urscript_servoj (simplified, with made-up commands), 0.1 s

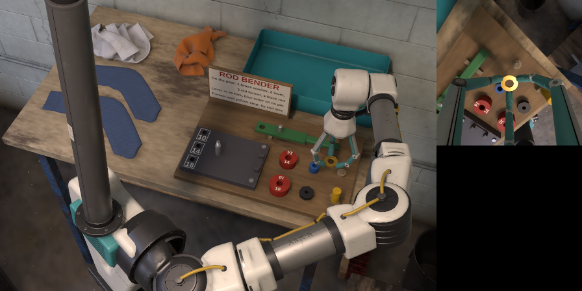R joints 109 28 -106 75 -77 83 2, 634 -91 79, 0 0 -100, -74 -67 0, 30, tips 0 -21 199, 19 12 199, -18 11 199. Torso joints 271. Camera -170 -567 1330, 39 46 -80, 75 -66 -1
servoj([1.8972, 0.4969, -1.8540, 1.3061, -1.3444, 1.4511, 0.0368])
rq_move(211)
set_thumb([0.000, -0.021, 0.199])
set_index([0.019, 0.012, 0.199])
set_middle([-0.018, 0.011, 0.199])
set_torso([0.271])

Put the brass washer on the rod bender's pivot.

servoj([1.9294, 0.4485, -1.8351, 1.4028, -1.3254, 1.4630, 0.1787])
rq_move(232)
set_thumb([0.000, -0.011, 0.196])
set_index([0.005, 0.003, 0.195])
set_middle([-0.007, 0.004, 0.196])
